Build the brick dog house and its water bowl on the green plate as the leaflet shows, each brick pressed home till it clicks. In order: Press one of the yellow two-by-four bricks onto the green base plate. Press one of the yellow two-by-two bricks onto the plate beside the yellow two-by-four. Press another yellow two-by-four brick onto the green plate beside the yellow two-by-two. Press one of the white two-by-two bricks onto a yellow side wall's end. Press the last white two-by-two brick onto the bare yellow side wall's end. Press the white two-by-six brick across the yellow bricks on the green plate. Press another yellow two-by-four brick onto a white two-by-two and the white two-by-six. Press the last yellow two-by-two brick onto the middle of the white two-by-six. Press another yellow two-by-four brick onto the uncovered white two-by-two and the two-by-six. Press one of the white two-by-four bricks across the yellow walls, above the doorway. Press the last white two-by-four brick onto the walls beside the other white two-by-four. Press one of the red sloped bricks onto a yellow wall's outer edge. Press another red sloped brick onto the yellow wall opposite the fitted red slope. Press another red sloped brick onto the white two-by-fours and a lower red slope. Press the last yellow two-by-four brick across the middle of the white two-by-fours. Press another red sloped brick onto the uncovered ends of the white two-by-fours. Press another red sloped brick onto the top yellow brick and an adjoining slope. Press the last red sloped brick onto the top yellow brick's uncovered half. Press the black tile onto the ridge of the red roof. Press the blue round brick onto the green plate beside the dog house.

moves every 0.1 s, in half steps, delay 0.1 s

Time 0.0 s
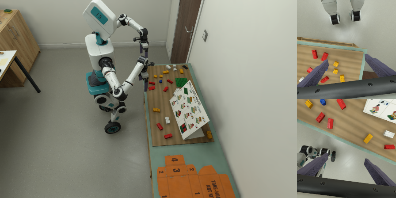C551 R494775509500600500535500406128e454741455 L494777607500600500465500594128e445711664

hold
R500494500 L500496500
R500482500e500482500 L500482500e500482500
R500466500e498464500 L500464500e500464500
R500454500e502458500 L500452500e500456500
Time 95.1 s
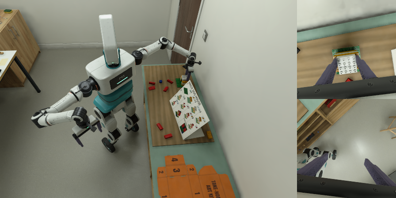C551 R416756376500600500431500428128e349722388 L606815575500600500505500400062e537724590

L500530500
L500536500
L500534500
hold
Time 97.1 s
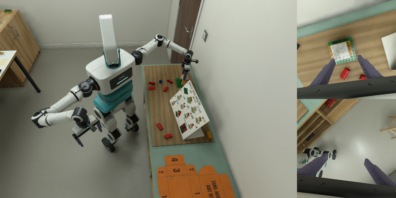C551 R416756376500600500431500428128e349721388 L594806569501600500493500400081e526723599

L405542454500528502500e465496521
L405542454500528502500
L405540454498528502500
L407542454498528502500
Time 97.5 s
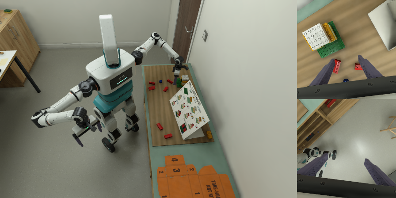C551 R416756376500600500431500428128e349722388 L572815559501600501472501404081e518722604

L415542458500526502500
L439538469500520502500
L467532483498510502500
L487518493498504502500
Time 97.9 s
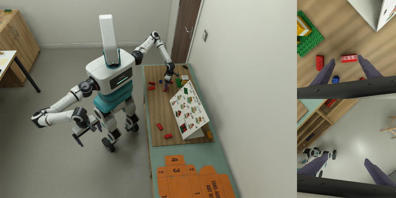C551 R416756376500600500431500428128e349722388 L555824551500600501454501411081e518720604

hold
L500500500
hold
L500502500
L500512500
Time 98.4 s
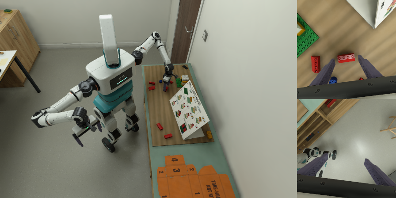C551 R416756376500600500431500428128e349722388 L553827550500600499453499412081e518720604

L500522502
L502524502e509512496
L502520500502500498460e509510496
L500510498500500498460
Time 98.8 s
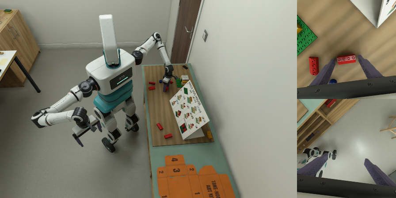C551 R416756376500600500431500428128e349722388 L553831550500600500453500412081e521721603

L498504500500500500460
L500502500500500500460
L500502500500500500490
L500502500500500500490
L500500500500500500490
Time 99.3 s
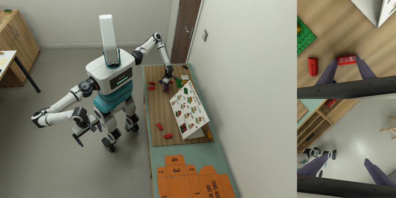C551 R416756376500600500431500428128e349722388 L553832550500600500453500412062e521721603

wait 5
L500468500
L500432500
L500402502
L504386503500502502500e450496523
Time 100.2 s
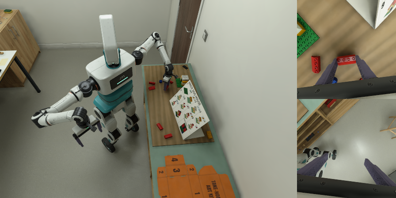C551 R416756376500600500431500428128e349722388 L553824550501600500453500412062e517720605

L518386514502520502500e460502518
L537402530502540500500
L567438552502548500500
L590468569500550502500
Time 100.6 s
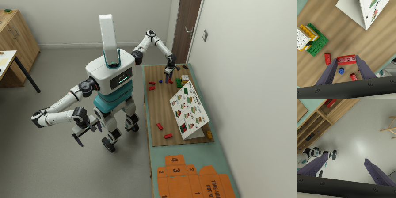C551 R416756376500600500431500428128e349721388 L557801553501600500440500420062e508719609

L600482578500550502500e529510490
L600484578500550498500
L600484578501550496500
L600486578502550498500
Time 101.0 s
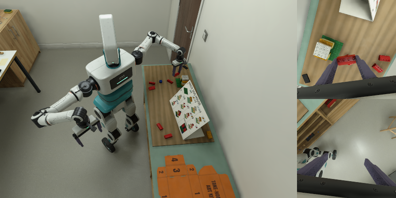C551 R416756376500600500431500428128e349721388 L581795571499600499412499453062e516720605

L599496575502550498500
L592512570503548496500
L558556547503538496500
L525596519502526498500
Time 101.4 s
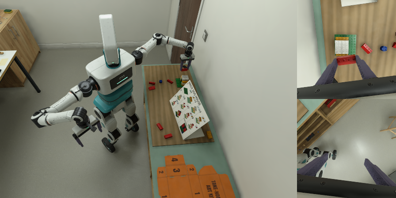C551 R416756376500600500431500428128e349721388 L599794585499600499401499483062e526721599

L507590507e517510489
L502560502e509508494
L500532500500500498500e505504497
L500516500e502500498
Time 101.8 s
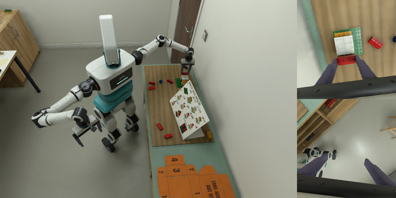C551 R416756376500600500431500428128e349722388 L602812587500600500400500495062e531723595

Le502500500
hold
hold
L498504498
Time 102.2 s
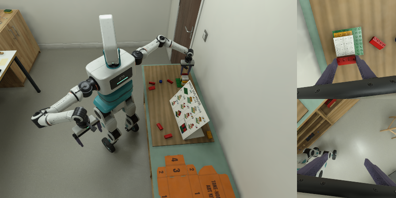C551 R416756376500600500431500428128e349722388 L602814588500600500400500495062e531723595

L499506494
L499506494
L498504498
L500504500
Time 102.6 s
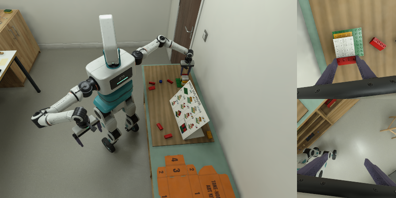C551 R416756376500600500431500428128e349722388 L602815587500600500400500495062e531723595

hold
L500510500
L500516500
L500518500
L500518500
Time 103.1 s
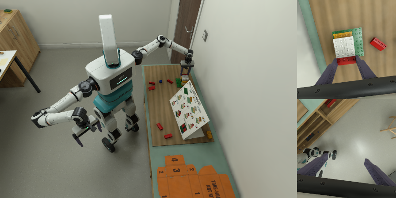C551 R416756376500600500431500428128e349722388 L602816587500600500400500495062e532723595

L500520500
hold
hold
L500510500
L500502500500500500513
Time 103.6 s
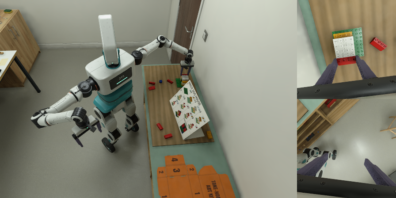C551 R415756376500600500431500428128e349722388 L602816587500600500400500495062e532723595

hold
L500500500
hold
L500494500
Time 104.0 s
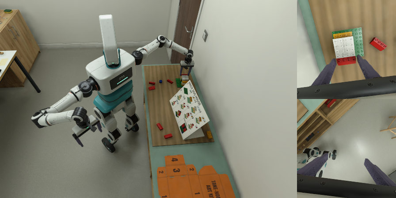C551 R416756376500600500431500428128e349722388 L602816587500600500400500495075e531723595

L498470498
L494442491500500500506
L470438465
L444450435500496502500e459496530
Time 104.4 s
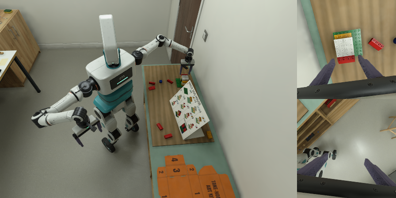C551 R416756376500600500431500428128e349722388 L601807585501600500400501495081e527721598

L429478416e460500526
L423502409500496500500e470496518
L421514406500494502500e482494511
L419516406500494502500e491498506
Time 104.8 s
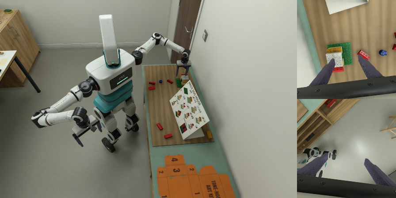C551 R416756376500600500431500428128e350722388 L585803566501600501400501492081e520721603

L419516406498494502500
L421516406498494502500
L421518406500494502500
L421516406
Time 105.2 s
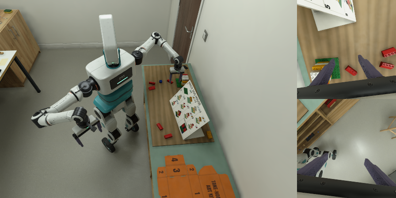C551 R416756376500600500431500428128e349722388 L569806548501600500401501488081e521720603

L421514406498496502500
L422514404498494502500
L426516401500494502500
L435516399500494502500
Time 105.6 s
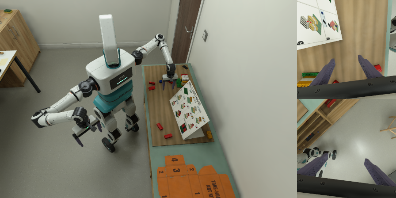C551 R416756376500600500431500428128e349722388 L550810525501600500401501484081e534723593

L455514391498494502500
L475514385498494502500e579526392
L494516380500494500500
L508514379500494500500
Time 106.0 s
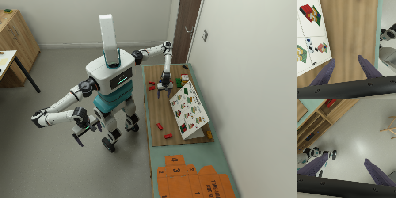C551 R416756376500600500431500428128e349721388 L541814500500600500402500479081e551729569

L511514378498494502500
L511514378498496500500
L513514378498496500500
L512514380498494500500e507512385
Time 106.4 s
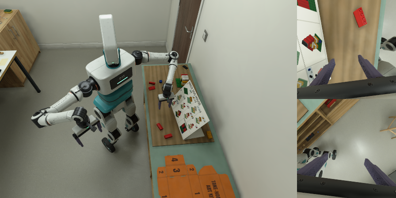C551 R416756376500600500431500428128e349721388 L543816477500600501403500476081e557733548

L512514380
L515514378498496500500
L515516378498494500500
L515516378498494498500
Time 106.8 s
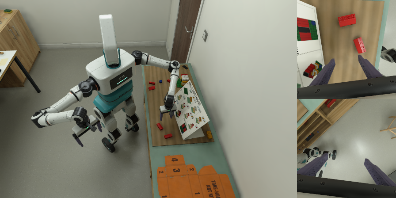C551 R416756376500600500431500428128e349721388 L546819450499600501404500472081e556737522

L514516380498496498500
L513518388498496500500
L510522420
L509524455496498497500
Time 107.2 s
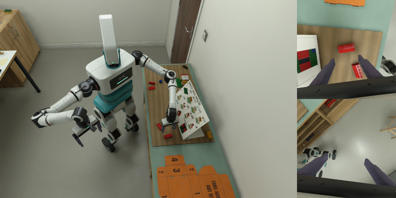C551 R416756376500600500431500428128e349721388 L548823424499600501405500468081e546740496

L508516481
hold
hold
hold
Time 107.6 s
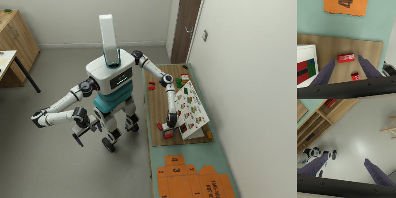C551 R416756376500600500431500428128e349721388 L549826418500600500406500467081e542742491

hold
L502512500
L504524501
L502526500
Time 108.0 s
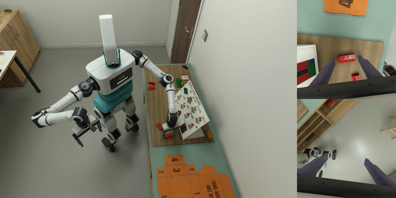C551 R416756376500600500431500428128e349721388 L549827418500600500406500467081e541742491

L500518500500500500460
L500510500500500500460
L500506500500500500460
L500502500
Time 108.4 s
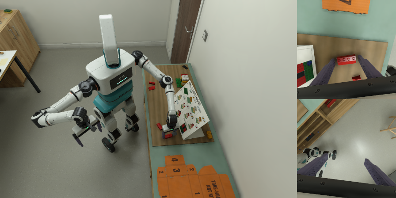C551 R416756376500600500431500428128e349721388 L549832418500600500406500467076e540745490

L500500500500500500460
L500500500500500500490
L500500500500500500490
L500500500500500500490
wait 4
L503470507500496500500
L506440522500488500500
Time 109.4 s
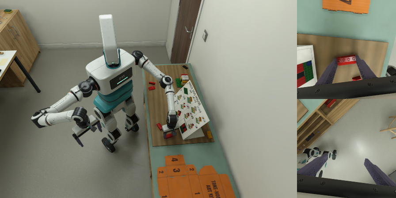C551 R416756376500600500431500428128e349721388 L549832418500600500406500467062e540745490

L515430554500472500500
L523434586502458502500
L530438602502450502500
L531440606502448502500
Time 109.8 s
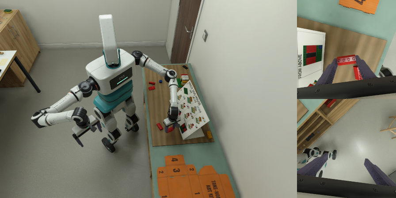C551 R416756376500600500431500428128e349721388 L553818429501600499414500449062e550737503

L529442608502450502500
L529442608502450500500
L529442608502448500500
L529440606502448502500
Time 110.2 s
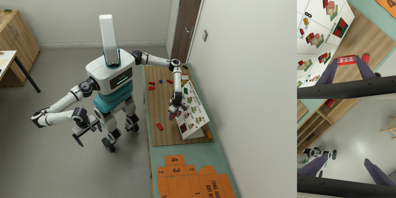C551 R416756376500600500431500428128e349721388 L559805452501600499440500420062e558731528

L529440606502450502500
L529442606502450500500e488470598
L529442606502448500500
L531442608502448502500
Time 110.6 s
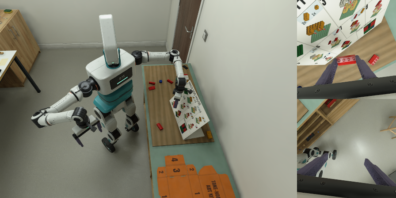C551 R416756376500600500431500428128e349721388 L566792476501600499474499403062e557725551

L531442606502450502500
L529440606502450500500
L529440606502450500500
L531442606502450500500
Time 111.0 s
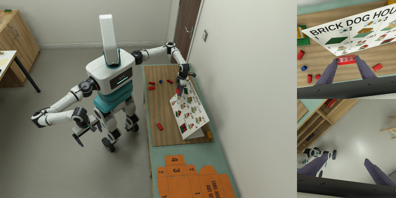C551 R416756376500600500431500428128e349721388 L572779499500600499513499401062e550722571

L531442606502448500500
L532442604502450500500
L536444601502450500500
L548450596502450500500
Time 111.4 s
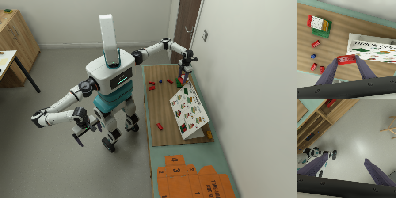C551 R416756376500600500431500428128e349721388 L580764525500600499554499416062e540721586

L575476574502450500500
L593508554502450500500
L575552552502450498500
L542586562503450496500
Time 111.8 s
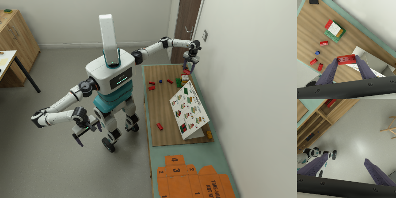C551 R416756376500600500431500428128e349721388 L594760540499600499579501439062e541720585

L523600568501450496500
L517604567500450498500
L515606564500450500500
L515608558500452500500
